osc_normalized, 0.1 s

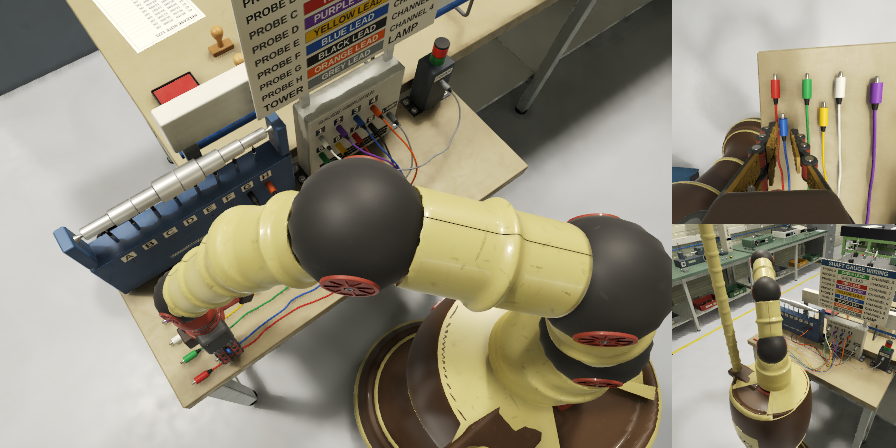R 382 424 30, -13 3 -99, 99 3 -13, 19. Camera 146 345 986, 32 -25 -92, -58 -81 2

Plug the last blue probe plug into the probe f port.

[-0.004, 0.001, -0.014, 0.000, 0.000, 0.000, 0.71]
